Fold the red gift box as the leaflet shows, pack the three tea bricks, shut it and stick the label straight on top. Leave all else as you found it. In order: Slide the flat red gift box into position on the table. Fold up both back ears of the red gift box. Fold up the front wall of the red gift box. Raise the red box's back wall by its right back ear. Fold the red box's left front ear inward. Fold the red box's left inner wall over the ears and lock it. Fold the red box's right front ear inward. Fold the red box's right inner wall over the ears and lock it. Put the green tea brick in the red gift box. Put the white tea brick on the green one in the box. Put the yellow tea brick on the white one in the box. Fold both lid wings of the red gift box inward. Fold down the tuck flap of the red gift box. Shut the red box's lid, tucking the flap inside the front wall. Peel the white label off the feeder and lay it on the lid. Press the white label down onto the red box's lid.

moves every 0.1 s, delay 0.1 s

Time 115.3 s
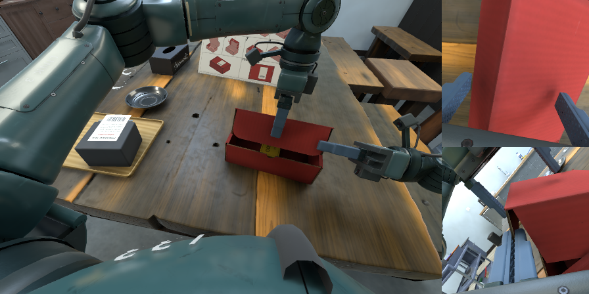C547 R552573317406500534528559576002e627568228 L534574336497600492534509593098e463521325 E518547

hold
hold
L501501501501499500488
R500500500500500500510 L501502502501499499487
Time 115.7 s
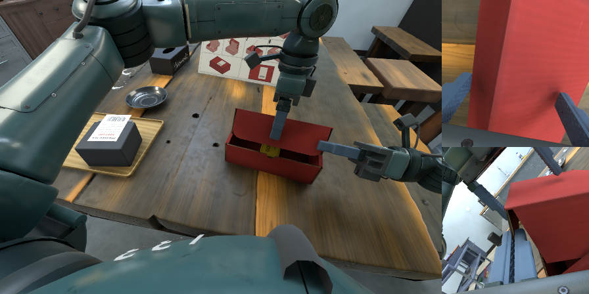C547 R552573318406500534528559576002e627568228 L535574336497600492534508594095e463521325 E518547

R500500500500500500508 L500503502502500499500
R503500500
R515500496
R529501494499501499500 L500502501
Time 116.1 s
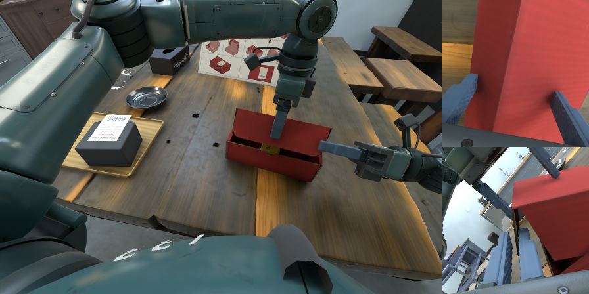C547 R555573317406500534528559576010e628567226 L535574336498600494534507594086e462521325 E518547

R534502502492503496500
R531504512484506493500
R525505520478508491503
R521505524476509490503
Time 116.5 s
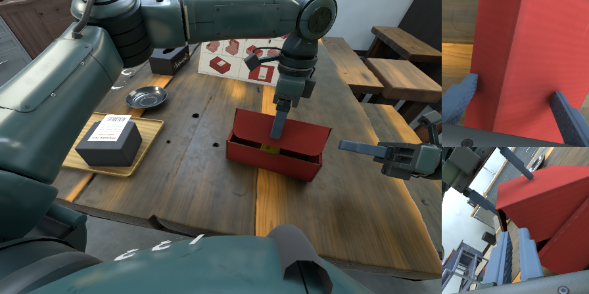C547 R568575321410516540538570560013e630561225 L535574336498600494534507594086e462521326 E518547

R520505526475510490495
R518506526475510490494
R515508528475509490500
R512509530475509489495
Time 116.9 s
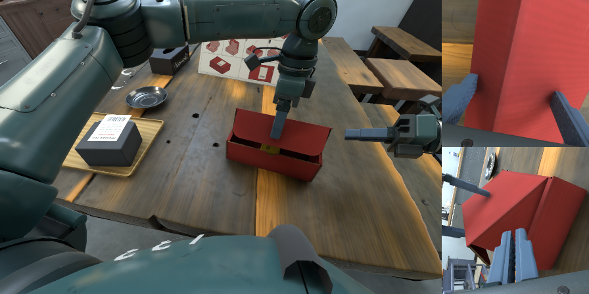C547 R575577332419543540555579526003e630553236 L535574336498600494534506594086e462521326 E518547

R508511532475510489500e489479541
R504512535475510490500e483478547
R500515537475510490500
R495518536477509490500
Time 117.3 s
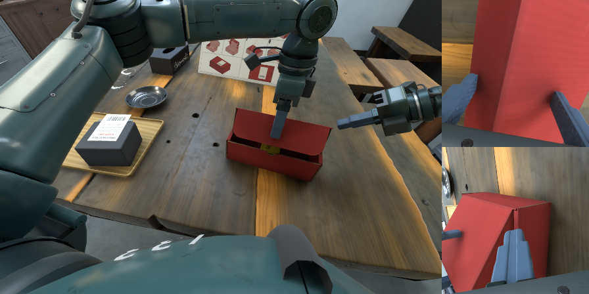C547 R577582346433568529568572489000e622544256 L535574336498600494534506594086e462520325 E518547

R479522530484506493500
R463527523492503496500
R459527513
R467521504 L500502501502500499486
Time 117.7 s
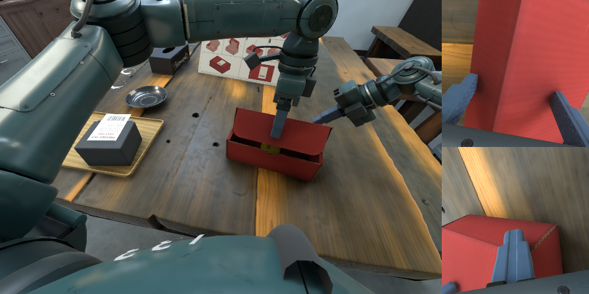C547 R565592356440577522572564474000e611544271 L535574336498600494534506594086e462520325 E518547

R481512500500500500500 L500507503509500497500
L501510504514500495500
L501509502511500496500
hold
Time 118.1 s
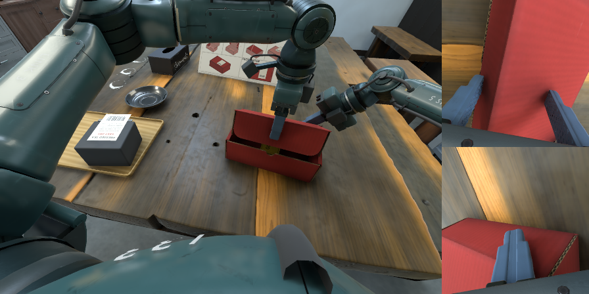C547 R561595357440577522572564473000e610546272 L535576337503600508534492594073e459520326 E518547

hold
hold
hold
hold
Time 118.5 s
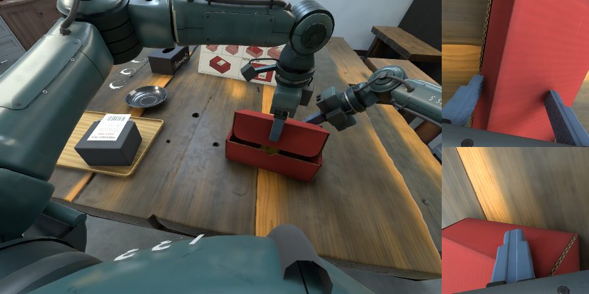C547 R561595357440577522572564474000e610546272 L535576337503600508534491594073e459520326 E518547

L501504504504501498500
L501508505508503497500e495496500
L500510503510502497500
L499510501510501496504
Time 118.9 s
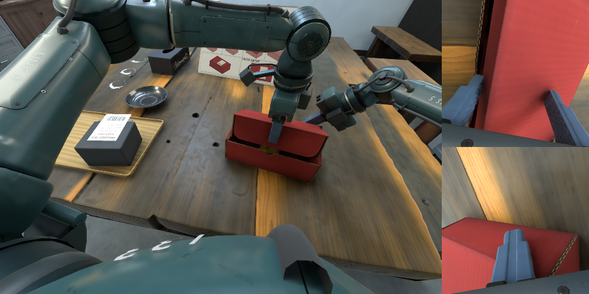C547 R561595357440577522572564474000e610546272 L535579338506598516536482592073e457519326 E518547

L498511499510500496500
L498511498507500497515
L497506495498500501500
L497501493489500505518
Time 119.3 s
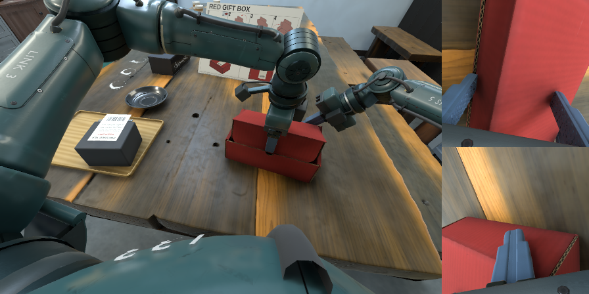C547 R560595357440577522572564474000e610546272 L534582336510597523536475590092e455519326 E518547

R499500499 L496499490483500507500
L496499490481500508510
L497503490479500509500
L497509491478500509500
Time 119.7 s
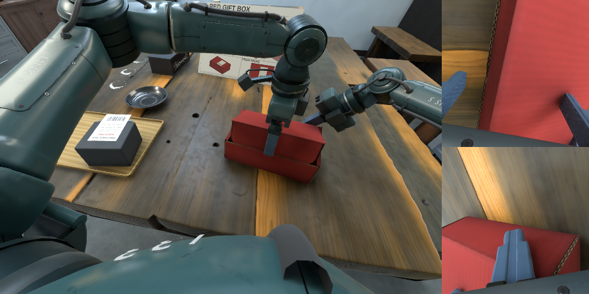C547 R560595356440577522572564474000e610546272 L533581333499600498536502593110e459523327 E518547

L499511495484500506500
L499511497492501503500
L500508498
L500505498
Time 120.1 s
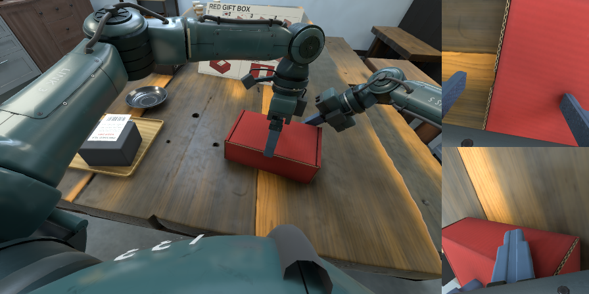C547 R560595356440577522572564474000e610546272 L532585332494599485536516592110e462527327 E518547

hold
hold
L499487498498499501485e501490498
L497473499498497501475
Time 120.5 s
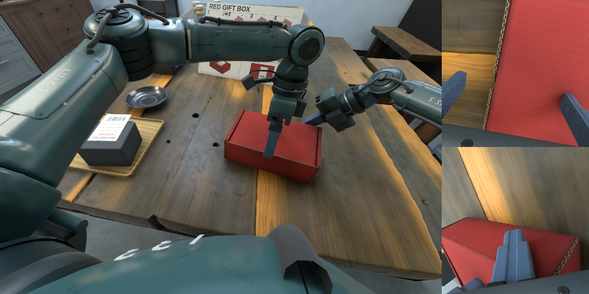C547 R560596356440577522572564474000e610546271 L532583331493599484536517592109e462526326 E518547

L488470503500489502500
L476479506500480504480
L470489508500474505500
L468495509500472506493
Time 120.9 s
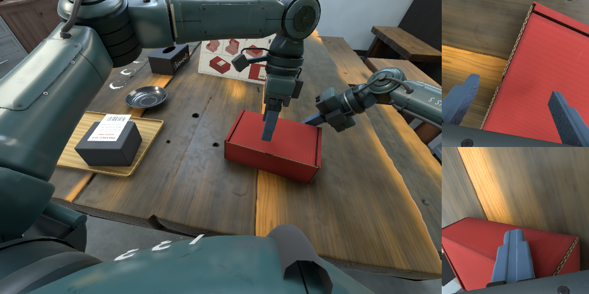C547 R560596356440577522572564474000e610546272 L524574334494598483510518598080e454520327 E518547

L467497508501471506500e471491499
L467497508501471506495
L468498508501471506500
L467498509500471506495
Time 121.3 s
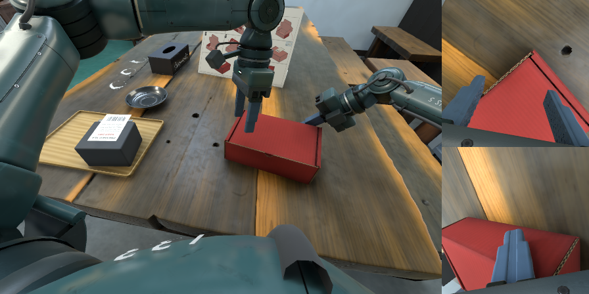C547 R560596356440577522572564474000e610546272 L510572337493598481466516593070e442518326 E518547

L468498509500471506500
L468498509501471506496e473495494
L468498508501472506500e474494493
L467498508500472507496e476496493
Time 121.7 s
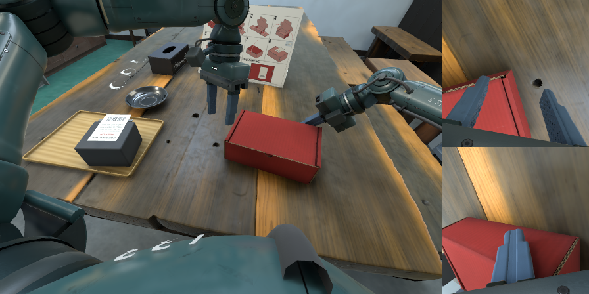C547 R560596356440577522572564474000e610546272 L496572341494598479430511570061e430516324 E518547

L468498509500472507500e477496492
L468499509500472507497
L468498508500472508500
L468499508500472508500
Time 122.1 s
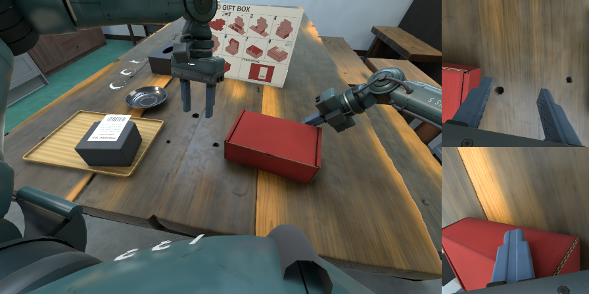C547 R560596356440577522572564474000e610546272 L482571344494597476406503535054e420515320 E518547

L467499508500472509500
L467499508500472509496
L467499508499472510500
L468499509499473510500e488498493
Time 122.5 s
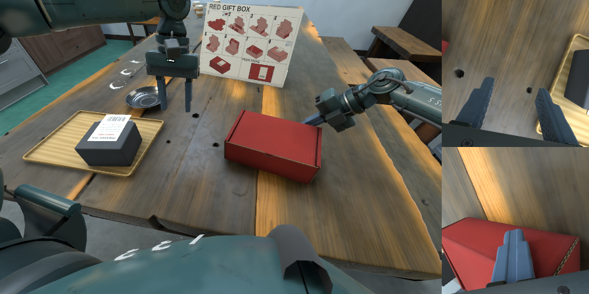C547 R560596356440577522572564474000e610546272 L468571348492596472401490493050e413516317 E518547

L468500508498473510500e489498493
L468500508498473510500e489499493
L467500508498472510500
L469500508498473510500
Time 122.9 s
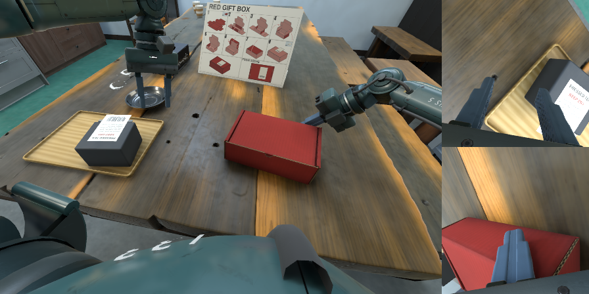C547 R560596356440577522572564474000e610546272 L454571351491594466414476455050e408516314 E518547

L468500508498473511500
L468500507498473511500
L468500507497473511500
L468500508497473511500
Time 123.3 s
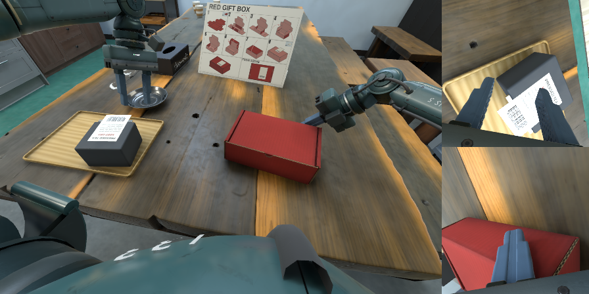C547 R560596356440577522572564474000e610546272 L440571354493591459444462427050e405517313 E518547

L469500508497473511500e498500498
L469500508498473511500e499500499
L469500508498473511500e500501501
L471500508497475510500
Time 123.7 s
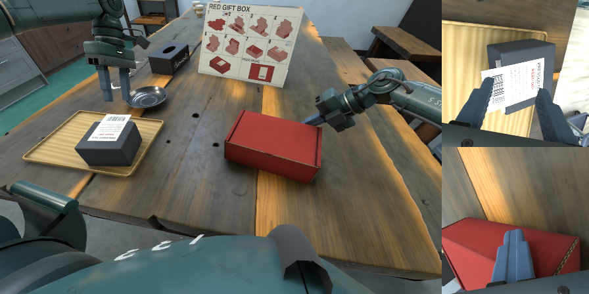C547 R560596356440577522572564474000e610546272 L426570358497588453483453413050e404517313 E518547

L482501505498484506500
L494500501
hold
L500500500
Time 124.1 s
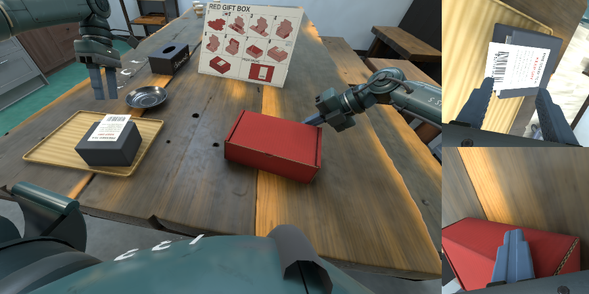C547 R560596356440577522572564474000e610546272 L422571359499587451498451413050e404518313 E518547

L500504501
L500523501501499500500
L499542500
L499543497
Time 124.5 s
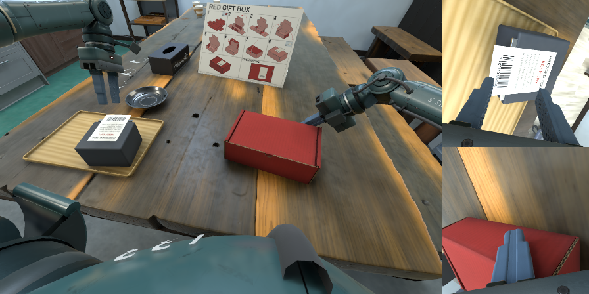C547 R560596356440577522572564474000e610546272 L421580359499588452499452412050e403522313 E518547

L500531495500500500497
L500515493
L500504493501500500495
L500497495
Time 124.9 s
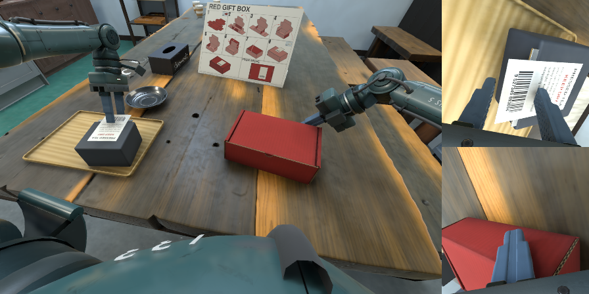C547 R560596356440577522572564474000e610546271 L421588356499588452499452412042e401525312 E518547

L500495497500500500492
L500494499
L500493500500500500489
L500493501
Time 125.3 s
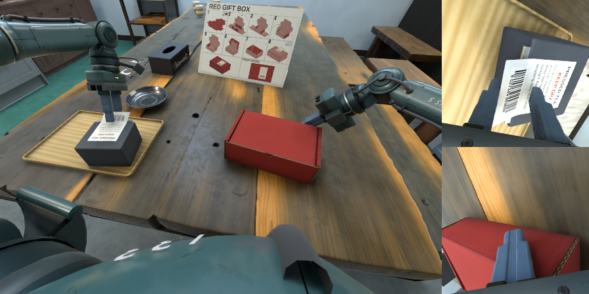C547 R560596356440577522572564474000e610546271 L421586356499588452499452412026e400524311 E518547

L500494500499500500486
L500495500
L500496499500500500485
hold
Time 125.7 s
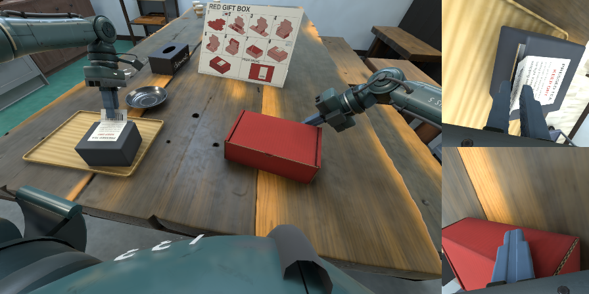C547 R560596356440577522572564474000e610546271 L421583356499588452499452412004e400523311 E518547

L500499499
hold
L500500501
L500492498502500500500
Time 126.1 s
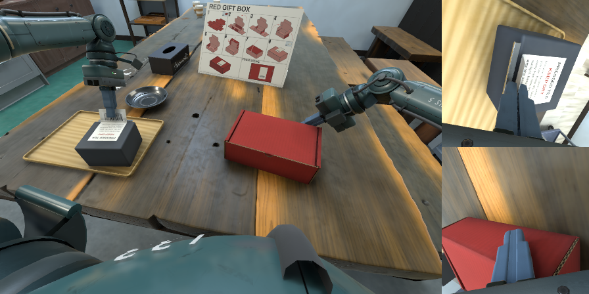C547 R560596356440577522572564474000e610546272 L421583355499587451499451413000e400523311 E518547

L500482494504500500500
L500476490505500500500
L499477487505500500500
L499478487505500500500
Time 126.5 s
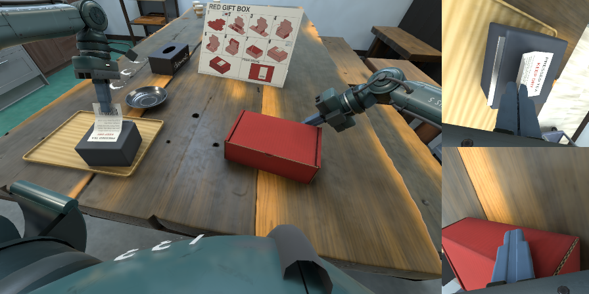C547 R560596356440577522572564474000e610546272 L421574351499590457499457410000e394521305 E518547

L500479487505500500500
L500479487506500500500
L500478487506500500500e487498483
L499477490506500500500e490497486
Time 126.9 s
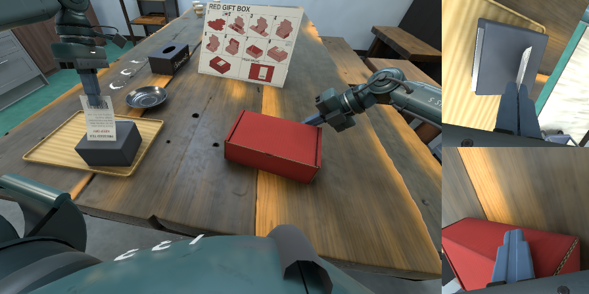C547 R560596356440577522572564474000e610546272 L421565346499594466499466406000e388521298 E518547

L500477494506500500500e494497491
L500485497e496499494
Le499499498
hold
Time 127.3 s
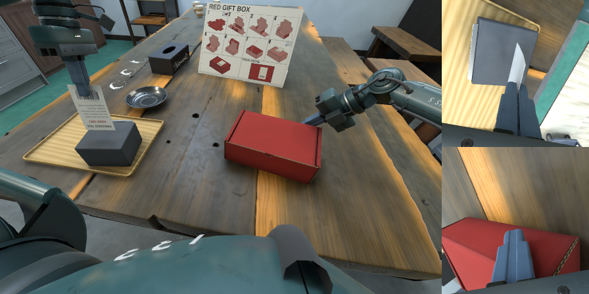C547 R560596356440577522572564474000e610546272 L421559344499596471499471404000e386520295 E518547

hold
R503496500500501499510 L510490500502509499500
R506492500499501497507 L521482500504518497500
R508490499499501497500 L528486500505524496500
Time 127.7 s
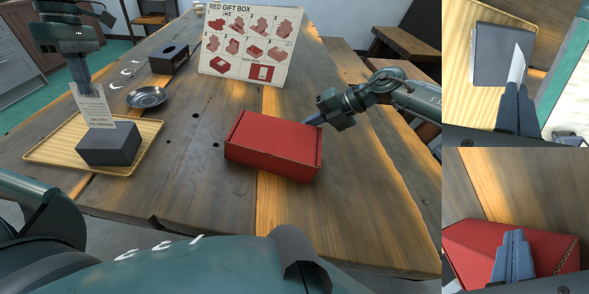C547 R561594356441578522573563473004e610545271 L425555344498597474486474404000e388518296 E518547

R508490499499501497505 L530496500505526496500
R508490499498501497500 L533502500505528496500
R507490499498500496500 L534502499505528496500e511489507
R507491499499500496500 L533502500505528496500
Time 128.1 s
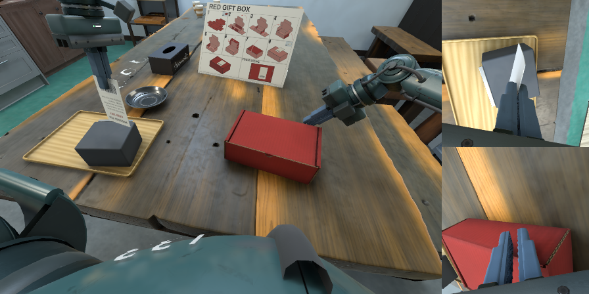C547 R565590356445581521576558471008e610541271 L439554344494598483448483416000e392514300 E518547

R507490499499501497504 L533501500505528496500
R508490500499501497500 L534502500506528496500
R508490500498500497500 L534502500506528496500
R507490499499500497500 L533502500505528496500
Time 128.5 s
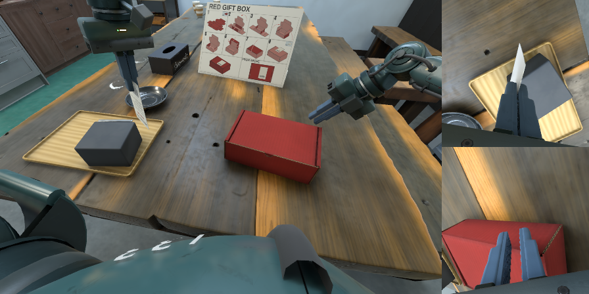C547 R568586356449584520578554469012e610538271 L453555344494600494418492443000e397511304 E518547

R506490498499501497504 L534502500505528497500
R507490497499501497500 L534502500505528498500e516491509
R506490497499501497500 L534502500505528498500
R505491495499500498500 L534502500506528499500
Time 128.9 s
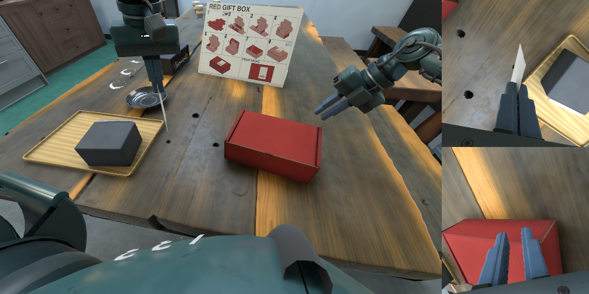C547 R571581355453586519580551468016e611534271 L468555344496600504402497482000e404508308 E518547

R504491494499500499500 L534502500506528500500
R503491492 L534502500506528501500
R501492491500500500495 L533502500506527502500
R500493491 L533503500507527502500e524493509
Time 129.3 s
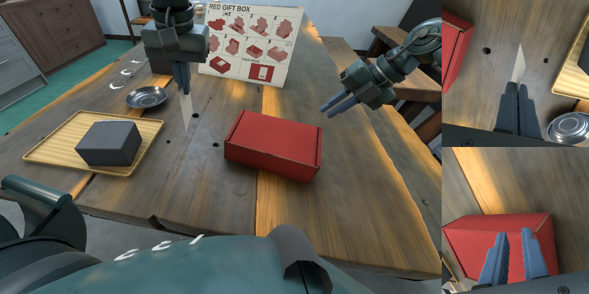C547 R572578351454587519580550467012e613532268 L483556344498599514403495523000e413506313 E518547

R499494491500500500496 L534503500507528503500e524491507
R499495490500500501500 L534503500508528504500
R498496491 L533503501508527504500
R498496491500500501500 L533503500508527505500
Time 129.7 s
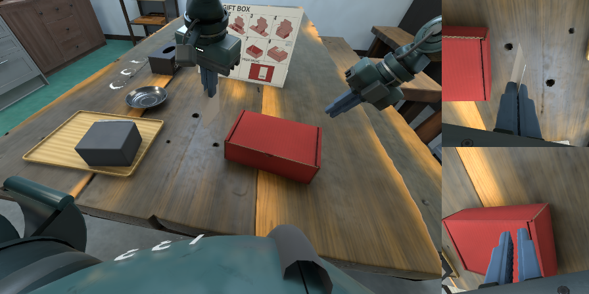C547 R571575347453586519580550467007e616531265 L497558344500597525421485559000e424504316 E518547

R496497491501500502500 L533502500508527506500
R496497492 L534503500509526506500
R495499493500500501493 L534503501509526506500e526495503
R492501494500500501500 L533503501509526506500
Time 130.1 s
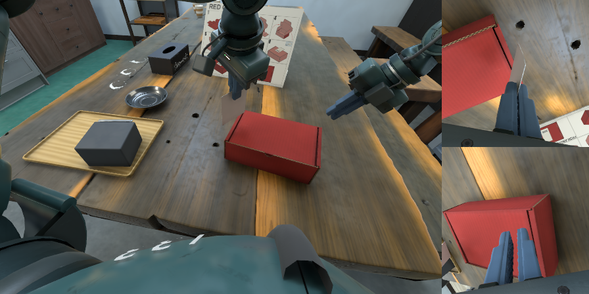C547 R570574344452585520579552468002e618531262 L512559344503593537451469582000e435502319 E518547

R490504495 L533502500510526507500
R490506498500500501500 L533503500510526507500
R490507501 L534503500510526507500
R490508502 L534503500510526507500e524499499
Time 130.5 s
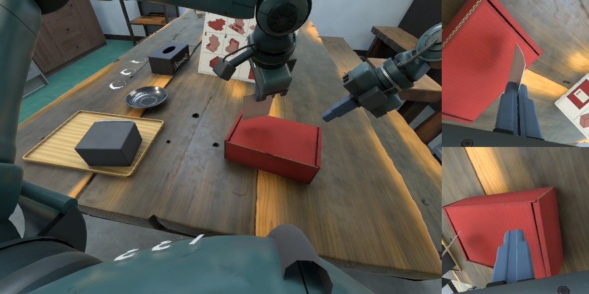C547 R566576343451585520578553468000e618532262 L526560344510587548489453588000e447502320 E518547

R491508503 L535502500510526507500e523499499
R491507503 L534502500509526506500e521501499
R492507503 L532503499509524506500
R494505501 L519502500506515504500
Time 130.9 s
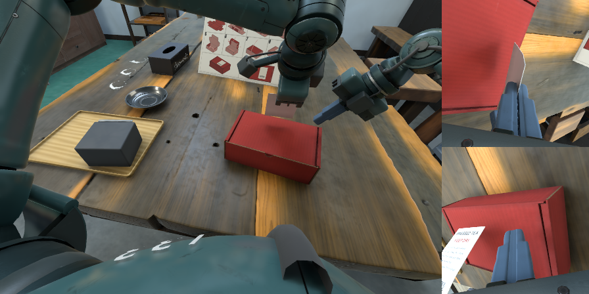C547 R562580344451585520578553468000e617533264 L541561344521582554527442577000e456502319 E518547

L507500500
hold
hold
L499506500
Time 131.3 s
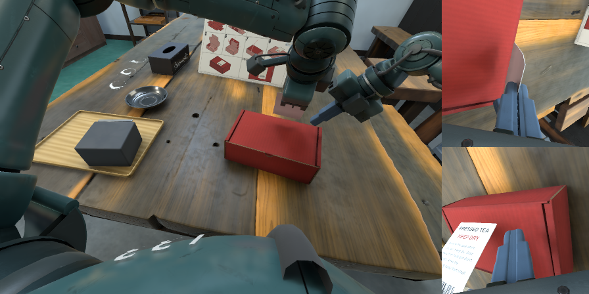C547 R561580344451585520578553468000e617533264 L543561344522581555531441575000e457502319 E518547

L499511500
L500514501
L500514499501500500500
R498500501 L497514493506500498500
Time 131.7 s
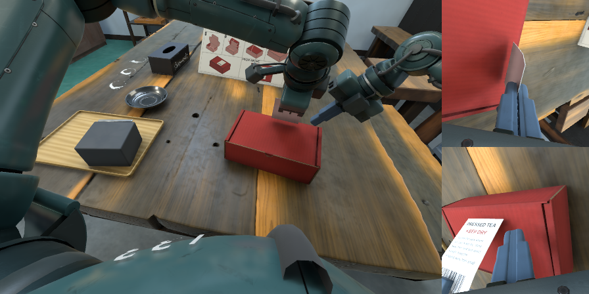C547 R561580344451585520578553468000e617533264 L543566344522580555531441574000e458505320 E518547

R496500502 L493514486511500496500
R494500503 L492515484513500495500
R495500502 L493517485512500495500
R495500502 L494520487511500495500
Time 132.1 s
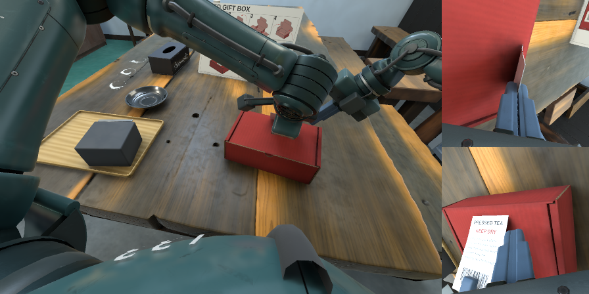C547 R559580345451585520578553468000e616533265 L540573338527568568526427563000e459505320 E518547

R494500502 L496521489511500495500e515507501
R494500503 L496523491509500496500
R495500502 L497523493507500497500
L498514496504500498500
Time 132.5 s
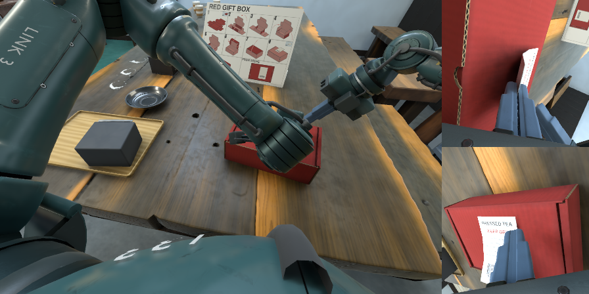C547 R557580346451585520578553468000e614533267 L538582334531557576522418553000e466510321 E518547

L500505499
hold
L500500500500500501500
L500498500
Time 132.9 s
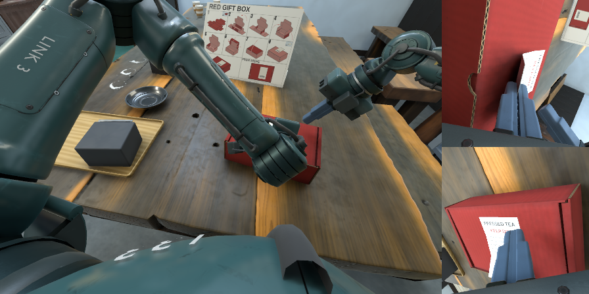C547 R557580346451585520578553468000e614533267 L538584334531556577521417551000e467511321 E518547

R502500500 L501489503497500501500
R504500499 L502480506493500502500
R504500498 L504475509491500504500
R504500498 L505476510489500505500
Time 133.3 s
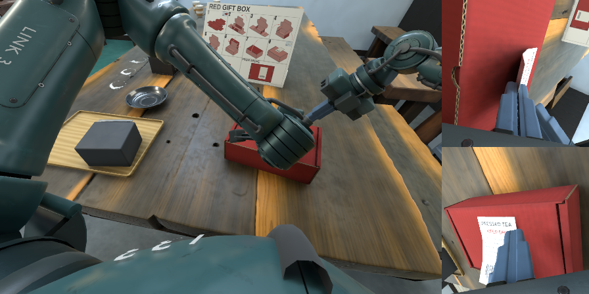C547 R558580346451585520578553468000e615533266 L539577336529563572524422558000e462507320 E518547

R505500498 L507476510489500504500e489486495
R505500498 L507480507491500503500
R502501499 L506494501497500501500
R498501501 L502509496503500499500
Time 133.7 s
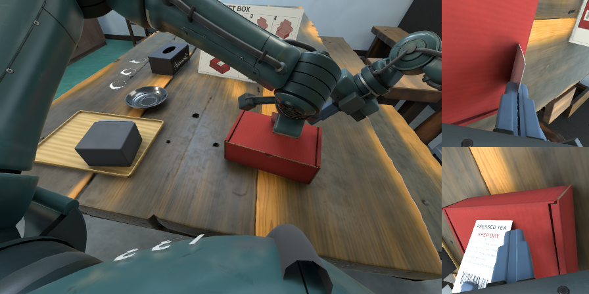C547 R559580345451585520578553468000e616533265 L542569339526572564527430567000e459503319 E518547

R496500501 L498517492508500497500
R496500501 L496517491509500496500
R497500501 L496517491509500497500
R497500501 L497518493508500497500
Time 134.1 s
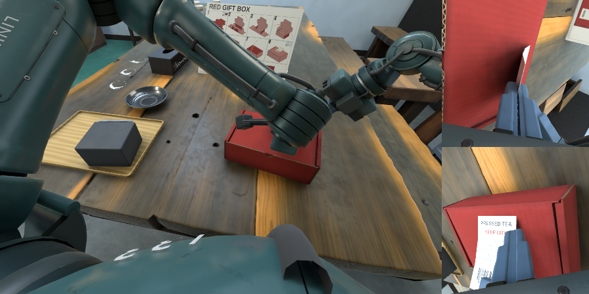C547 R558580346451585520578553468000e615533266 L541577335529563572524422558000e464506320 E518547

R497500501 L498519494507500497500
R497500501 L498518495505500498500
R498500501 L499511497503500499500
hold
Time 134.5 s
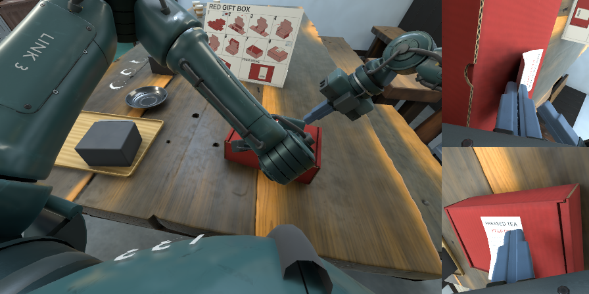C547 R557580346451585520578553468000e614533267 L540584333531556577521417552000e468510320 E518547

hold
hold
R490504503
R481508506
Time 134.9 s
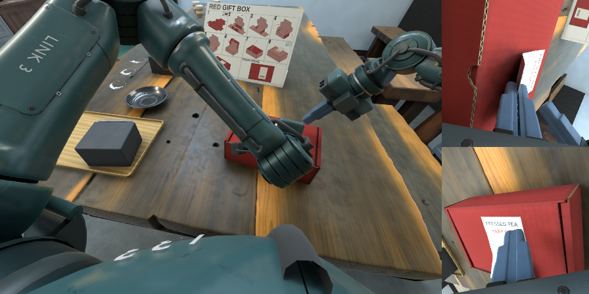C547 R555581346451585520578553468000e614534268 L540584333531556577521417551000e468511320 E518547

R477510507
R479510506
R485510505
R491510504
